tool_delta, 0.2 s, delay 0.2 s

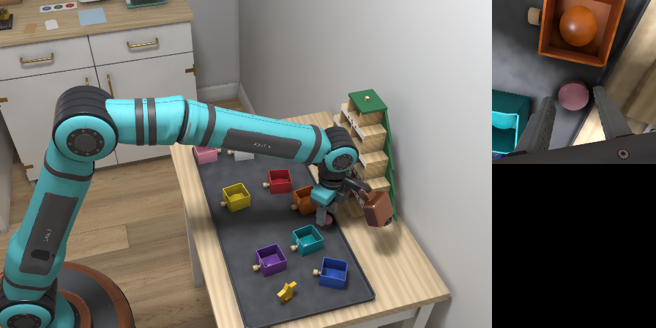R 199 1016 902, -1 100 0, 63 1 77, 44. Camera 1050, -1 68 73, 100 1 0

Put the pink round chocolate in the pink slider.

R500500508
